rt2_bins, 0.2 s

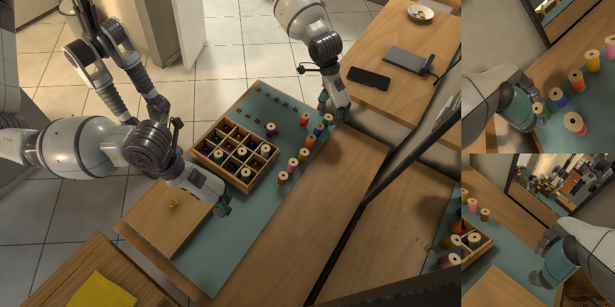R 797 -295 182, -1 0 -100, 98 17 -1, 42, tips 21 27 153, 30 89 154, 6 89 154. L 898 257 69, -1 0 -100, -97 26 1, 27, tips 22 -35 154, 30 -83 155, 6 -83 155. Camera 1025 -485 899, -32 41 -85, 79 61 -1

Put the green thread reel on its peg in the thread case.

0 128 128 128 128 128 128 164 128 128 128 128 128 128 128 128 128 128 128 128 128 128 128 208 128 127 128 128 128 128 128 130 128
